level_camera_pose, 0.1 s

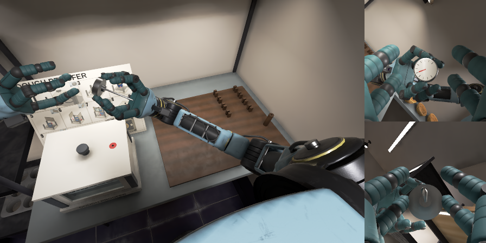R -162 250 283, -55 -75 -37, 37 -61 70, 32, tips 18 -24 131, 19 24 131, -19 25 131, -19 -25 131. L -256 232 292, 87 -11 49, 21 -80 -56, 54, tips 19 35 131, 19 -35 131, -19 -35 131, -19 35 131. Base. Head -32 52. Camera 659, 0 79 62, 100 0 0
R459563321445425463537439570032t500500500i500500500m500500500r500500500 L436558323587489549521420444054t500500500i500500500m500500500r500500500 B500500500 E500500

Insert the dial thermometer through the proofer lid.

Rm500461481r500539481 L446559325587488548521422442054 E501500
